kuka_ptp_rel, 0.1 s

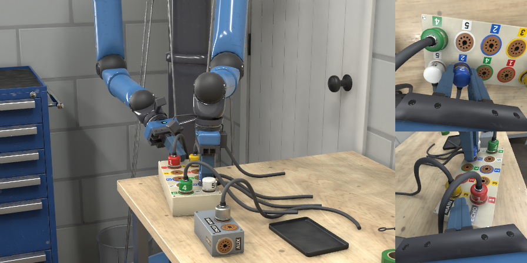R joints -44 -3 90 22 -30 154, 430 174 70, 49 72 -50, 83 -56 1, 0. L joints 11 24 75 3 -98 106, 573 297 71, 2 -4 -100, -90 -44 0, 30. Torso joints 754. Camera 2011 808 608, -90 -33 -27, -35 94 0

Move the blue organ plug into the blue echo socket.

R: PTP_REL {A1 -0.12, A2 0.04, A3 -0.03, A4 -0.20, A5 0.01, A6 0.21}
R: GRIP(1.2)
L: PTP_REL {A1 0.10, A2 -0.04, A3 0.07, A4 0.03, A5 -0.02, A6 -0.08}
L: GRIP(15.4)
